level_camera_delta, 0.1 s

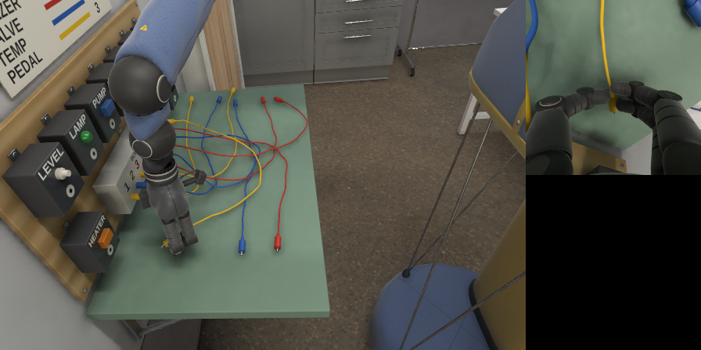R -243 591 456, -9 99 -6, 52 -1 -86, 3, tips 0 -16 158, 15 5 159, -15 15 160. Base. Camera 1410, -6 67 74, 100 9 0

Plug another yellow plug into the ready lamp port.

R503489486500500500497t500508496i500493496m500490495 B500500500
